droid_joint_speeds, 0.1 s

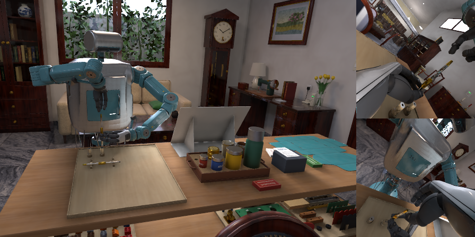R joints 103 19 -82 70 130 -103 -89, 456 -75 1083, 0 0 -100, -85 52 0, 29, tips 15 25 125, 24 70 125, 6 69 125. L joints 70 30 -103 88 51 26 101, 457 -69 937, -34 -94 -1, -94 34 0, 3, tips 15 -37 124, 24 -55 125, 7 -55 125. Torso joints 295. Base. Camera 1665 -282 1391, -85 44 -28, 45 89 6

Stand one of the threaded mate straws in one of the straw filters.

[0.00, -0.01, 0.00, -0.01, 0.00, -0.02, -0.01, 0.69, 0.000, 0.000, 0.000, 0.000, 0.000, 0.000, 0.000, 0.000, 0.000, 0.00, 0.00, 0.00, 0.00, 0.00, 0.00, 0.00, 1.00, 0.000, 0.000, 0.000, 0.000, 0.000, 0.000, 0.000, 0.000, 0.000, 0.000, 0.000, 0.000, 0.00]
